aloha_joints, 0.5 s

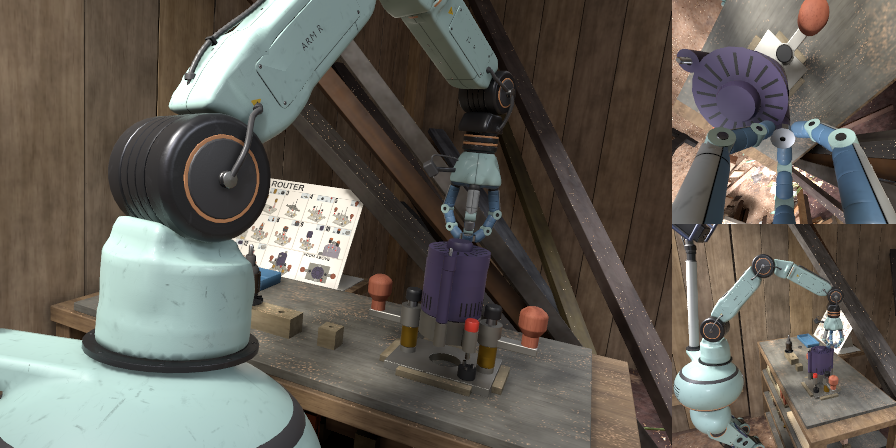R joints 36 30 83 5 60 -32, 445 -326 251, 0 0 -100, 99 -11 0, 21, tips 0 -20 146, 16 9 145, -15 9 145. Torso joints 277. Base. Camera -511 -214 422, 97 13 -18, 15 -98 9
[0.630, 0.527, 1.452, 0.091, 1.056, -0.557, 0.15, 0.000, -0.020, 0.146, 0.016, 0.009, 0.145, -0.015, 0.009, 0.145, 0.277, 0.000, 0.000, 0.000]

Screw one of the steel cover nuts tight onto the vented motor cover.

[0.629, 0.523, 1.456, 0.090, 1.055, 0.559, 0.04, 0.000, -0.007, 0.140, 0.001, 0.000, 0.137, -0.002, -0.002, 0.136, 0.277, 0.000, 0.000, 0.000]
